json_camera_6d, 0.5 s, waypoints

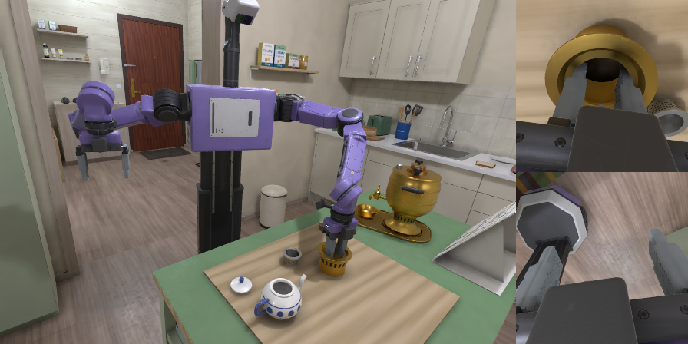R -436 6 777, -6 94 34, -94 6 -34, 94. L 242 256 853, -6 94 34, -92 8 -39, 33. Base. Camera 578, 6 -94 -34
{"right": {"position": [-0.436, 0.006, 0.777], "rotation": [0.339, 0.337, -0.878, -0.939, 0.059, -0.340], "gripper": 0.094}, "left": {"position": [0.242, 0.256, 0.853], "rotation": [0.394, 0.335, -0.856, -0.917, 0.079, -0.391], "gripper": 0.033}, "base": [0.000, 0.000, 0.000]}

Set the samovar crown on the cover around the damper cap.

{"right": {"position": [-0.436, 0.006, 0.778], "rotation": [0.339, 0.337, -0.878, -0.939, 0.060, -0.340], "gripper": 0.094}, "left": {"position": [0.288, 0.181, 0.848], "rotation": [0.394, 0.329, -0.858, -0.917, 0.082, -0.390], "gripper": 0.037}, "base": [0.000, 0.000, 0.001]}
